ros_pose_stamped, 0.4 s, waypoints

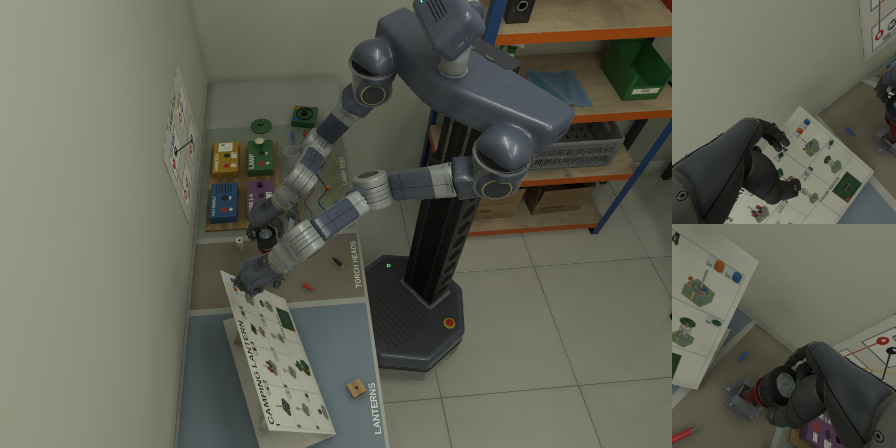R 488 -187 190, -1 0 -100, 84 -54 -1, 42, tips 15 8 125, 15 85 125, 7 45 63, -10 43 56, -22 42 51. L 615 -6 298, 0 0 -100, -79 61 0, 50, tips 15 -14 124, 24 -79 125, 6 -80 126, -10 -40 66, -21 -39 59. Base. Camera 871 578 1379, -38 -45 -81, -77 64 0
right_pose: {position: {x: 0.4878, y: -0.1873, z: 0.1904}, orientation: {x: -0.876, y: -0.482, z: 0.002, w: 0.004}}
right_gripper: {position: 0.0418}
right_thumb: {thumb_x: 0.0150, thumb_y: 0.0085, thumb_z: 0.1246}
right_index: {index_x: 0.0150, index_y: 0.0850, index_z: 0.1252}
right_middle: {middle_x: 0.0065, middle_y: 0.0455, middle_z: 0.0626}
right_ring: {ring_x: -0.0103, ring_y: 0.0428, ring_z: 0.0557}
right_little: {little_x: -0.0220, little_y: 0.0415, little_z: 0.0513}
left_pose: {position: {x: 0.6150, y: -0.0057, z: 0.2978}, orientation: {x: 0.439, y: -0.899, z: -0.001, w: 0.001}}
left_gripper: {position: 0.0504}
left_thumb: {thumb_x: 0.0154, thumb_y: -0.0140, thumb_z: 0.1242}
left_index: {index_x: 0.0239, index_y: -0.0791, index_z: 0.1255}
left_middle: {middle_x: 0.0060, middle_y: -0.0796, middle_z: 0.1255}
left_ring: {ring_x: -0.0096, ring_y: -0.0399, ring_z: 0.0661}
left_little: {little_x: -0.0212, little_y: -0.0391, little_z: 0.0592}
base: {forward: 0.0000, left: 0.0000, turn_left: 0.000}

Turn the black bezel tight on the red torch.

right_pose: {position: {x: 0.4873, y: -0.1896, z: 0.1913}, orientation: {x: -0.601, y: -0.800, z: 0.001, w: 0.003}}
right_gripper: {position: 0.0435}
right_thumb: {thumb_x: 0.0150, thumb_y: 0.0079, thumb_z: 0.1246}
right_index: {index_x: 0.0151, index_y: 0.0853, index_z: 0.1252}
right_middle: {middle_x: 0.0066, middle_y: 0.0448, middle_z: 0.0711}
right_ring: {ring_x: -0.0103, ring_y: 0.0412, ring_z: 0.0615}
right_little: {little_x: -0.0211, little_y: 0.0389, little_z: 0.0567}
left_pose: {position: {x: 0.6145, y: -0.0064, z: 0.2981}, orientation: {x: 0.439, y: -0.899, z: -0.001, w: 0.000}}
left_gripper: {position: 0.0503}
left_thumb: {thumb_x: 0.0155, thumb_y: -0.0141, thumb_z: 0.1242}
left_index: {index_x: 0.0239, index_y: -0.0792, index_z: 0.1255}
left_middle: {middle_x: 0.0059, middle_y: -0.0797, middle_z: 0.1255}
left_ring: {ring_x: -0.0097, ring_y: -0.0398, ring_z: 0.0661}
left_little: {little_x: -0.0215, little_y: -0.0396, little_z: 0.0588}
base: {forward: -0.0001, left: 0.0000, turn_left: 0.000}
